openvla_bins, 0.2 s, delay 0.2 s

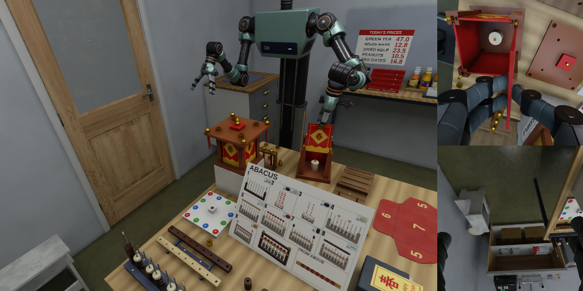R -92 -313 1343, -30 95 7, 76 28 -58, 126, tips 0 -75 146, 12 74 147, -12 74 147. L 446 -88 1047, -6 79 61, -39 55 -74, 0, tips 0 8 144, 12 -7 146, -12 -7 146. Base. Camera 795, -8 -85 -52

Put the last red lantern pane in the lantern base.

128 128 128 128 128 128 255 128 128 128 128 128 128 128 128 128 129 137 134 128 128 128 0 128 128 128 128 128 128 128 128 128 128 128 128
